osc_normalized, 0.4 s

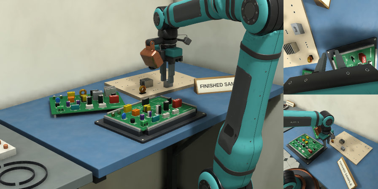R 416 -166 88, 0 1 -100, -99 16 0, 28. Base. Camera -585 1161 601, 61 -72 -33, -77 -64 -1

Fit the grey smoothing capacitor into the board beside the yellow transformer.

[0.339, -0.483, -0.109, 0.000, -0.005, -0.060, 0.49, 0.000, 0.000, 0.000]
